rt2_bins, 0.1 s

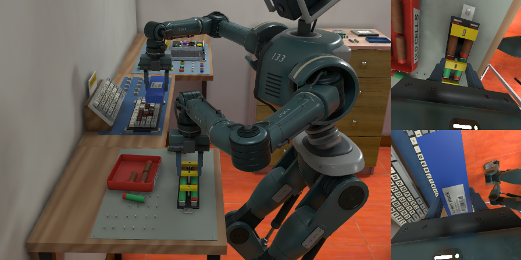R 428 -352 131, 0 0 -100, -98 18 0, 58. L 384 127 42, 1 2 -100, -98 18 0, 46. Base. Camera 581 1320 711, -16 -90 -41, -99 17 1

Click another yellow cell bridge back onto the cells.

0 128 128 128 128 128 128 142 128 128 126 128 128 128 171 128 128 128
